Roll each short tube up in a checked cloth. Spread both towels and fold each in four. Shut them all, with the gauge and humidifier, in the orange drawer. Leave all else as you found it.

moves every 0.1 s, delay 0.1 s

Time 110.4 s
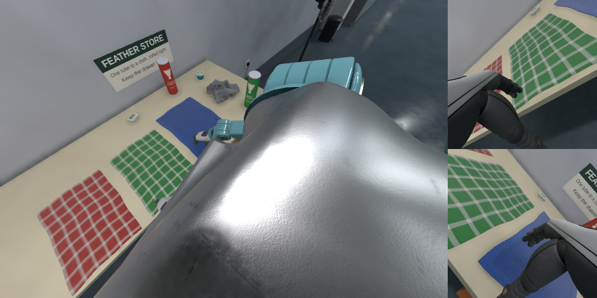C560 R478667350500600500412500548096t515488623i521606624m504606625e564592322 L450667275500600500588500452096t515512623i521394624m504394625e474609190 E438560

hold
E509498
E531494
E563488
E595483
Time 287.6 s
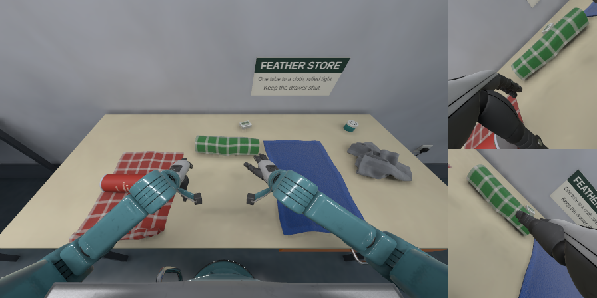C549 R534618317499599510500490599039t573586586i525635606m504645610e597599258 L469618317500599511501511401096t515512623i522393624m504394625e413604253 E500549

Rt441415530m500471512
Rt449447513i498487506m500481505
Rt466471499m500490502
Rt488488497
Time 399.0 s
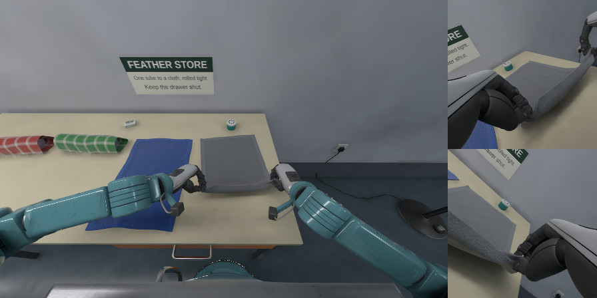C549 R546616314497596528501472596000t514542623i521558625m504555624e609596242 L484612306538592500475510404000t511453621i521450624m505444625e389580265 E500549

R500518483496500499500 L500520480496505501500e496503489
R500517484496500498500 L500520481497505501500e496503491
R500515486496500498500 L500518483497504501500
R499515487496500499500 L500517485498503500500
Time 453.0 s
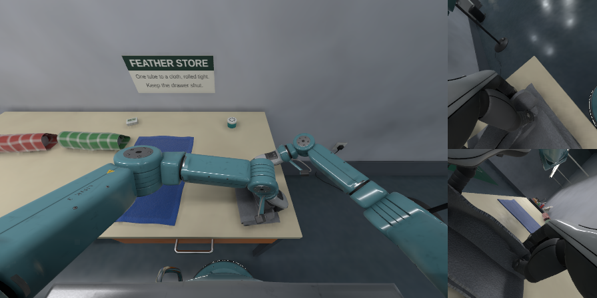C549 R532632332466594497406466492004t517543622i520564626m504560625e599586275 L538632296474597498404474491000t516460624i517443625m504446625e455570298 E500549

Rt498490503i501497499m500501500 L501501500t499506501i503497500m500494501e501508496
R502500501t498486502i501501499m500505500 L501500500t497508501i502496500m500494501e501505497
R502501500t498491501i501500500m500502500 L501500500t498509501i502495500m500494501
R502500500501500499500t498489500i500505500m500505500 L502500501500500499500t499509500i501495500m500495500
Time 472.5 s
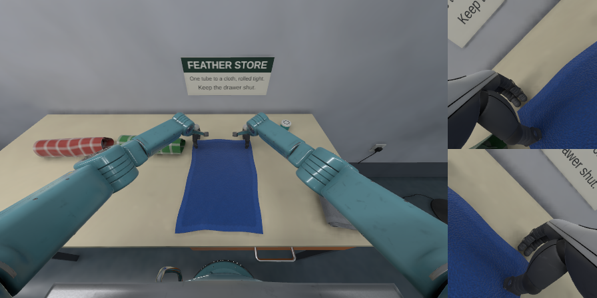C549 R530638386500600497500503600052t514513625i521580626m504580625e560573298 L467638386500600498501498400052t515487625i521420626m504420625e436571299 E500549

L500505500
hold
hold
R500504500m500501500 Lt500500499
Rt502501500i501501500
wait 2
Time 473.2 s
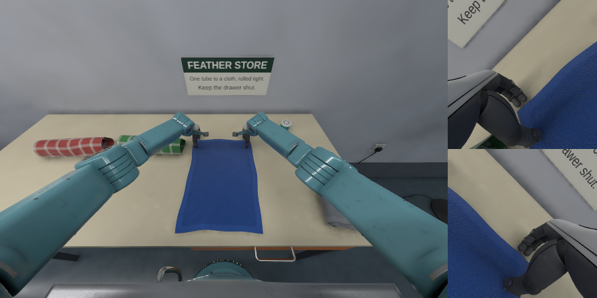C549 R530638386500600497500503600052t514513624i521580625m504580625e559573298 L467638386501600498501498400052t515488624i521420625m504420625e437571299 E500549

L500504499t501499500
L500504499500500501500t501498501i500499500
hold
hold
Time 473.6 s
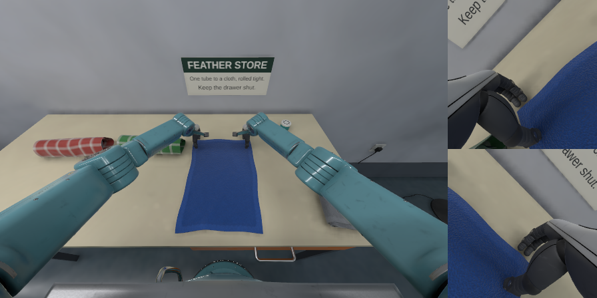C549 R530638386500600497500503600053t515513624i522580625m504581625e559573298 L467638386500600499501499400052t515487624i521420625m504420625e436571299 E500549

Rt502502500 L499505500500500500500
R501505500
Ri500501500
Rt502502500
Ri499500500
Rm500500501
hold
L500504500
hold
R500504499499500500500
L499505500500500500500
hold
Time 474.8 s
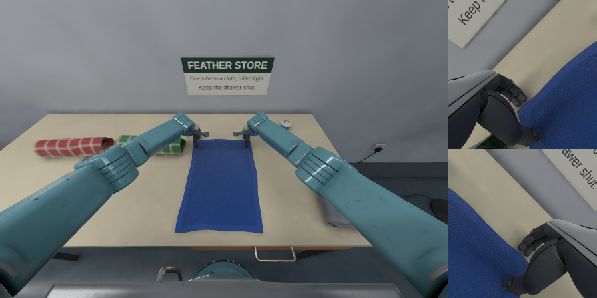C549 R530638386500600497500503600052t516513624i521580625m504580626e559573298 L467638386500600498501498400052t515486624i521419625m504420625e436571299 E500549

R501505500
Rm500500499 L500504500
Lt501500500
Li500501500
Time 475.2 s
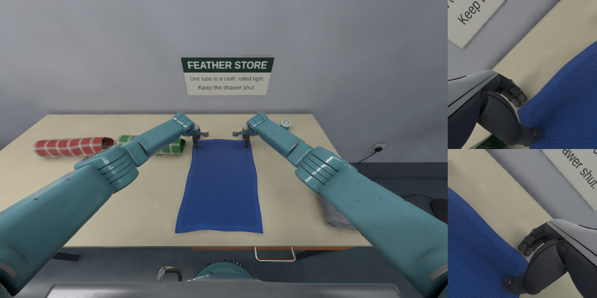C549 R530638386500600497499503600052t516514624i521580625m504580625e559572298 L467638386500600498501498400052t515486624i521419625m504420625e436571299 E500549

Rt500501500
Ri501500500
R500505499t500502500i501499500 Lt501498500i500502500m500501500
R500505498t500509499i500494499m500498500 L500505499t501491500i500505500m500503500
R500504497t500517498i500489499m500495500 L500505498t501483498i500510499m500506499
R501504497t502527494i499483497m500491498 L499505497t502472494i499517497m500509498
R502504498t503531492i499481496m500488498 L499504498t503468491i499520495m500512497
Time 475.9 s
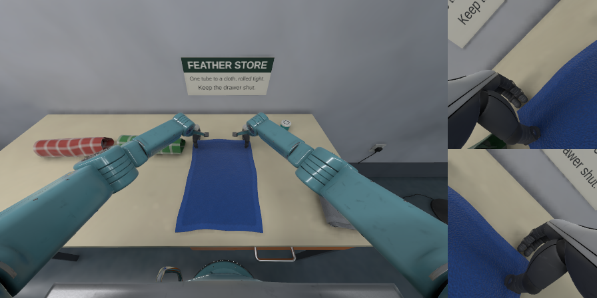C549 R530638385500600497499503600042t515520624i521575625m504578625e560573298 L467638385500600498501498400042t515481624i521425625m504423625e436572299 E500549

R501504498t502520494m500490498 L499504498t502480494m500510498
R500503498t500506499i500494499m500493500 Lt500496500i500505500m500506500
R500503497t499499501i501497500m500497501 L499502498t500503502i500501501m500502501
R501504497t499498502i501498501 L499503497t500504502i500500501m500500501
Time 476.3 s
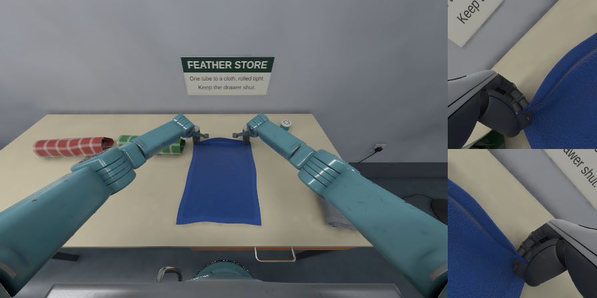C549 R530639384500600497500503600009t517541619i520563623m504567623e561574297 L467639384500600498501498400007t516459619i520438623m504435623e434572298 E500549

R501505497t499492503i500502501m500501501 L499504497t499509503i500497501m500498501
R501506497t499487504i500504502m500502502 L499505497t499513504i501495502m500497502
R501506496t499486503i500505501m500502501 L500505497t499513504i501494502
R502506496t499488503i500503501m500500501 L500506497i501497501m500500501
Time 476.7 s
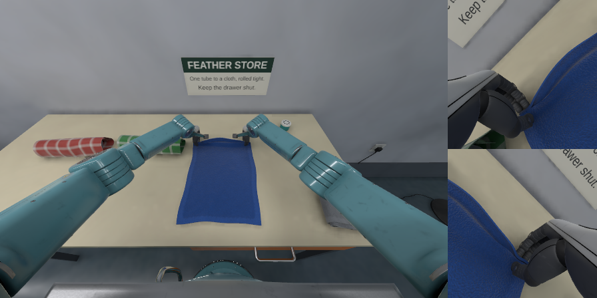C549 R530639384499600498499502600013t516537622i521564624m504566624e562575297 L467639384500600499501499400014t516464622i521437624m504433624e433573298 E500549

R502506496t499490503i500502501 L499506497t499509502i500498500
Rt499495502i500502501m500501500 L499506496t500503501i499500500
R501507496t500507499i500494499m500497499 L499506496t501495499i499505499m500502499
R501506496t502518494i500486496m500493498 L499506496t501486496i500511497m500505498
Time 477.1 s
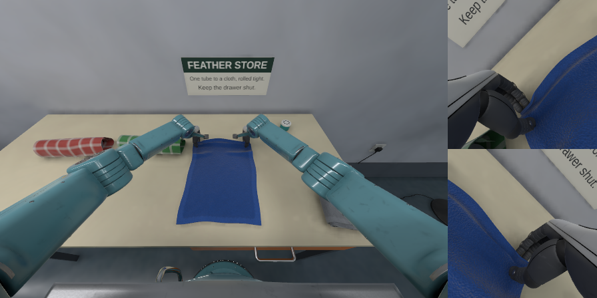C549 R530638383499600498499502600021t516531623i521567626m504567625e564576296 L467638383500600499501499400020t515469623i521433625m504433625e432573297 E500549

R502506496t503527488i499480492m500489496 L499505497t503477491i500517494m500508497
R502505498t503523490i499484494m500491497 L499504498t503476490i499517494m500509497
R502504498 L499504498
R502505497 L499504498i499515494m501506498
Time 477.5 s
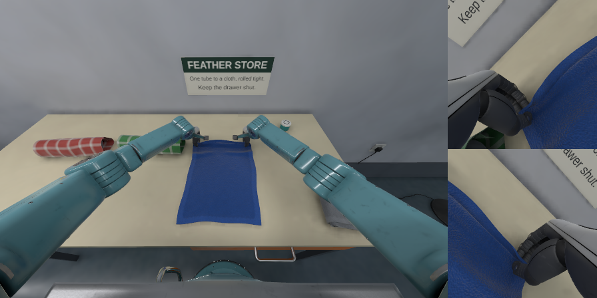C549 R530639382499600497499503600004t516540621i520559623m504560623e565577296 L467639382500600498501498400004t515459621i521440623m504439623e431574297 E500549

Rt503521490i500484494m501494498 L499504497t503480491i500517494m501507498
R501505497t503522490i500483494m501493498 L499505497t504479491
R501505496 L499505497t503479490m500508497
Ri499482493m500493498 L499506496t503478490i499519493
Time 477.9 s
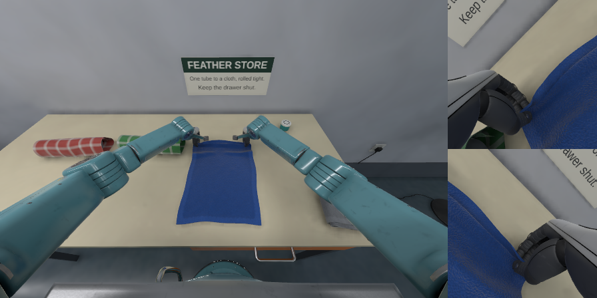C549 R530639381499600497500503600003t515542621i521560624m505559623e566577295 L467639381500600499501499400003t516458621i521440624m505440624e430574296 E500549

R502506497t503522490i498481493m500492498 L499506496m500509497
R502506497m500492497 Lt503478489
Rt504523489i498481492m500492497 L499506497t503477489i498520492
R503506498t504524489i499480492m500492497 Lm500509496
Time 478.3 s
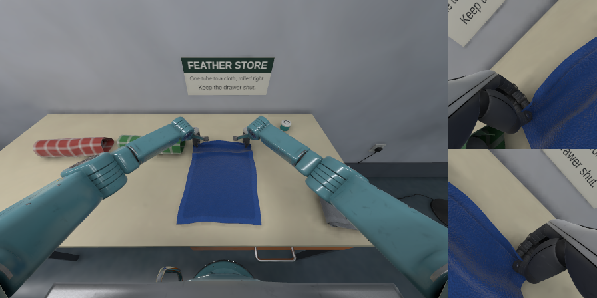C549 R530638380499600498499502600002t515542622i521559625m505558624e567578295 L467639381501600499501499400002t516458622i522440625m504440624e429575296 E500549

L499506498
Rt504524488 Li501520492
Rt504525488i500479491m500491496
Lt504476488
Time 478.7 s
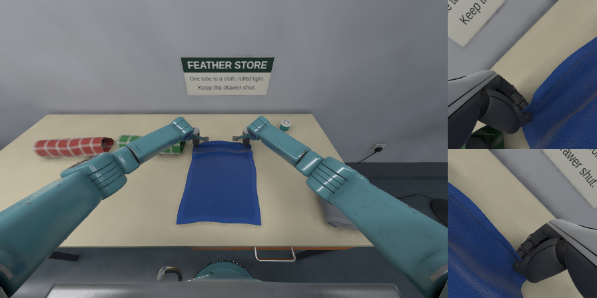C549 R530638380499600498499502600002t514542622i520559625m504558624e567578295 L467638380501600499500499400002t515458622i519440625m504441624e429575296 E500549

R502506499t504525488 Lm501509496
Ri493483492m501490496 Lm501509496
Rt504526487i492484493
R502505499i494483492 L500505499
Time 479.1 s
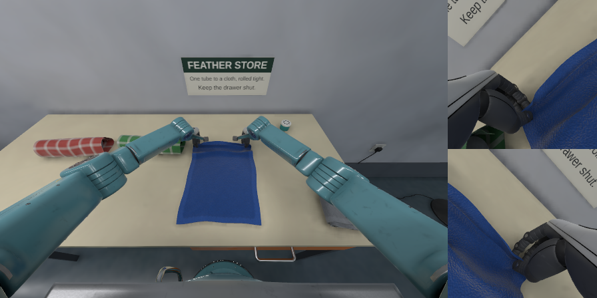C549 R530638380499600497499503600000t515542622i526556625m504557624e567578295 L467638380500600499501499400002t516458622i522440625m504441624e429575296 E500549

R503503499500500499500i498481491 L500503499
R503501499501501499500i498480491 L500500499
R502497499 L499496499500501501500
R501492498501500500500i494482492 L499490499i498520491
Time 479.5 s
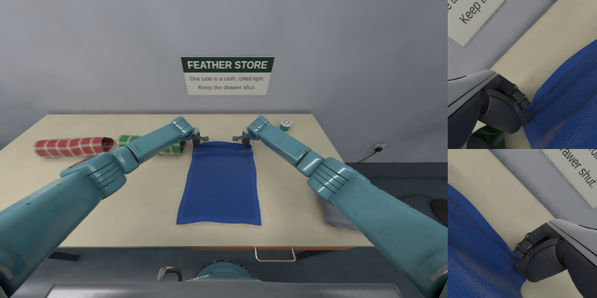C549 R530638380500600498500502600000t515542622i526556625m505557625e568578294 L467638380500600499501498400002t517458622i522440625m505441624e428575296 E500549

R501487497 L499485498
R501483495 L500482495
R501479493i498481491 L500480492
R501478491 L499478491
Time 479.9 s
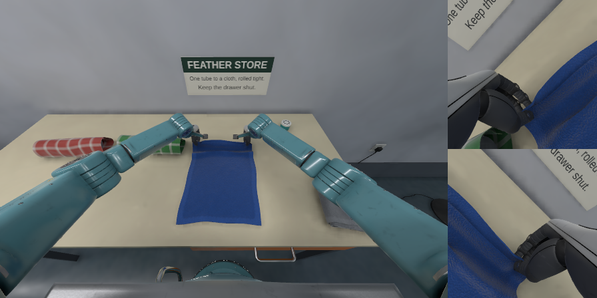C549 R530633378500600499500501600000t512543622i521557625m504557624e571578294 L467633378499600499500499400001t518458622i525441625m505442624e425573295 E500549

R500477489 L499477490t501475488
R500476487501500499500 L500476488501500500500
R500474485 L499474485i495520492
R501473483501500500500 L499473483501500500500m500509497e482491497
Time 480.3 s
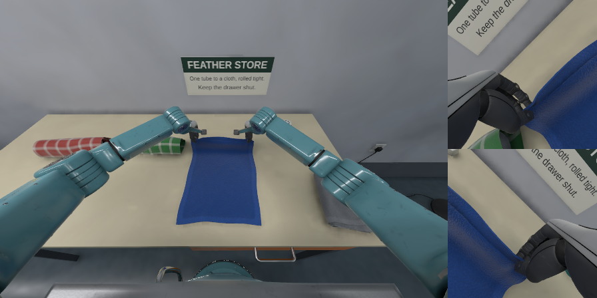C549 R530623374500600500500500600000t510542622i518557625m504557625e577578293 L467623374500600500500500400001t518458622i525441625m505442624e418571294 E500549

R500473482 L499473481501500500500m500509496
R500476480501500500500 L499476480t502474487i496521491
R500478478e514497497 L499478479501500500500m500509496
R500482477501500500500e514498497 L500481477
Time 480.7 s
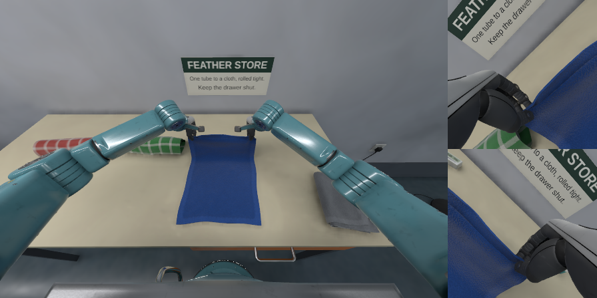C549 R530612366500600502500498600000t510542622i518557625m504557625e583578291 L467612366500600502500502400001t518458623i525442625m504443624e411569293 E500549

R500485475501500500500 L500485475501500500500
R500489474 L499489474t501473487
R500491475500500500500 L499492475i491517492m501509496
R500494479 L499495479500500500500
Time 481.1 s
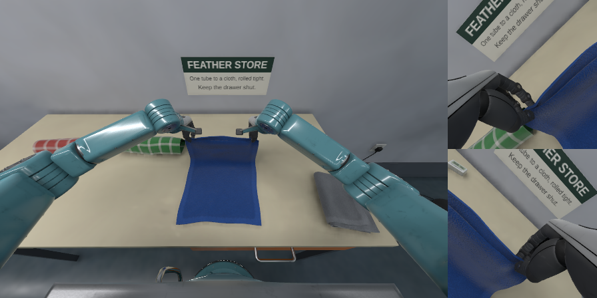C549 R530604356500600504500496600000t510542622i518557625m504557625e589578289 L467604356500600504500504400000t519458623i529444625m504443624e405568290 E500549

R500497485501501500500 L500497485i492519492
R500499491 L499498491t502473486i494520491
R500500496 L499500496500500501500m500509496
hold
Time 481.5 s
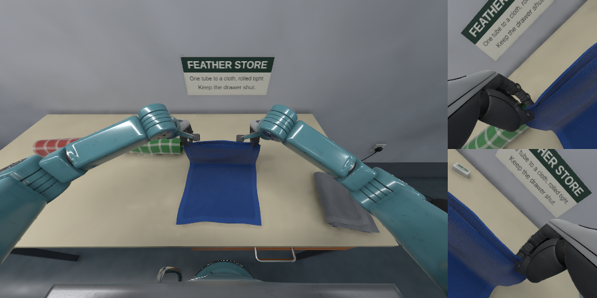C549 R530603349500600505500495600000t510542622i518557625m504557625e591579287 L466603349500600504500504400000t518458623i528443625m505444624e402568288 E500549

Li493520491
L500500500
B498500500
Li495521490 B489500500
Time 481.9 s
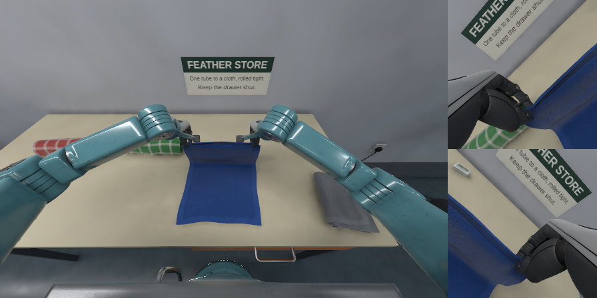C549 R530603348500600505500495600000t511542622i518557625m504557625e591579287 L466603348499600504500504400000t517458623i525443626m504444624e402568288 E500549

Lm501509496 B475501500
B465502500
Li502523490 B465503500
B477502500
